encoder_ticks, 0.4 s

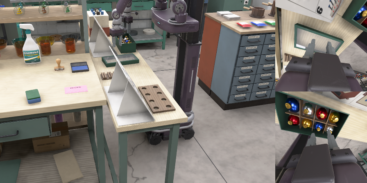R joints -4 7 52 106 -4 15 -17, 338 -171 132, 0 -2 -100, 43 -90 2, 40. L joints -14 38 29 82 1 32 -62, 472 87 114, -1 0 -100, -97 -26 1, 40. Torso joints 794. Base. Camera 881 2032 841, -25 -84 -49, -96 27 2
1997,2126,2635,3259,2002,2219,1853,40,1892,2478,2381,2981,2056,2407,1344,40,794,0,0,2048

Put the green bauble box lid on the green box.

1782,2197,2615,3190,2048,2235,1903,40,1969,2551,2360,2909,2042,2423,1076,40,794,0,0,2048
